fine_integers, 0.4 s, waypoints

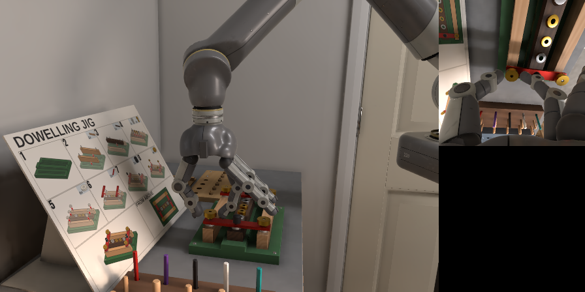R 616 -25 948, -3 1 -100, -95 31 4, 30, tips 0 -28 175, 30 125 157, 0 26 178, -30 125 157. Base. Camera 743 673 1243, -20 -95 -23, -98 20 2
61583,-2452,94831,18263,-25307,-459,3015,0,-2762,17534,3034,12462,15710,0,2583,17819,-3034,12455,15714,0,0,0

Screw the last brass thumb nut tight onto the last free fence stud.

61579,-2468,94811,17921,-25552,-464,2210,0,-2362,17634,3034,12432,15795,0,2083,17819,-3034,12445,15724,-1,-1,3
